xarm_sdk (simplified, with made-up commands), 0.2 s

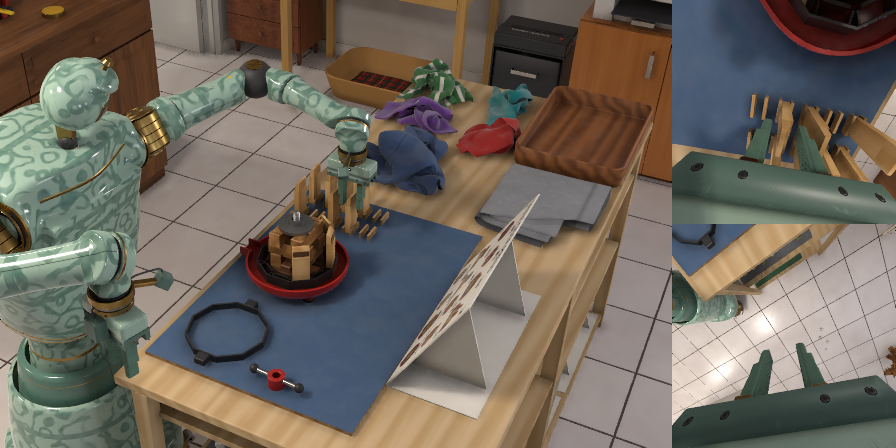R 536 -370 293, 0 1 -100, 95 -30 0, 34. L 515 488 94, -1 2 -100, -100 1 1, 34. Base. Camera 1311 -1154 1297, -37 73 -57, 89 46 1
right.set_servo_cartesian([536.1, -370.3, 293.3, -180.0, -0.5, 72.6])
right.set_gripper_position(263)
left.set_servo_cartesian([515.3, 487.7, 93.9, 179.6, 1.0, -90.7])
left.set_gripper_position(263)
base.move(0.0, 0.0, 0.0)

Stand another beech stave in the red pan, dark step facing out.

right.set_servo_cartesian([536.2, -370.6, 293.2, -180.0, -0.5, 72.6])
left.set_servo_cartesian([514.9, 487.3, 91.3, 180.2, 0.8, -90.7])
left.set_gripper_position(0)
base.move(0.0, -0.1, 0.0)
